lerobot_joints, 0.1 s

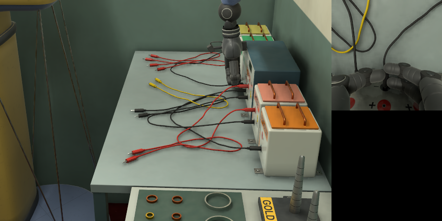R joints 90 23 -122 95 -56 -9 71, 776 -101 35, 12 -1 -99, 1 100 -1, 0, tips 0 -14 160, 15 4 161, -15 11 162. Torso joints 879. Base. Camera 605 -1704 682, -4 90 -43, 100 5 0
{"j1.pos": 89.9, "j2.pos": 23.5, "j3.pos": -122.4, "j4.pos": 94.6, "j5.pos": -56.0, "j6.pos": -9.5, "j7.pos": 70.9, "grip.pos": 0, "thumb_x.pos": 0.0, "thumb_y.pos": -14.4, "thumb_z.pos": 159.8, "index_x.pos": 15.2, "index_y.pos": 3.8, "index_z.pos": 160.9, "middle_x.pos": -15.2, "middle_y.pos": 11.4, "middle_z.pos": 161.8, "t1.pos": 878.6, "forward.pos": 0.0, "left.pos": 0.0, "turn_left.pos": 0.0}

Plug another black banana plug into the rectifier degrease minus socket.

{"j1.pos": 90.0, "j2.pos": 23.2, "j3.pos": -122.2, "j4.pos": 93.4, "j5.pos": -56.1, "j6.pos": -8.8, "j7.pos": 70.2, "grip.pos": 0, "thumb_x.pos": 0.0, "thumb_y.pos": 9.5, "thumb_z.pos": 141.8, "index_x.pos": 15.2, "index_y.pos": -15.1, "index_z.pos": 147.0, "middle_x.pos": -15.2, "middle_y.pos": -10.6, "middle_z.pos": 147.8, "t1.pos": 878.6, "forward.pos": 0.1, "left.pos": 0.0, "turn_left.pos": 0.0}
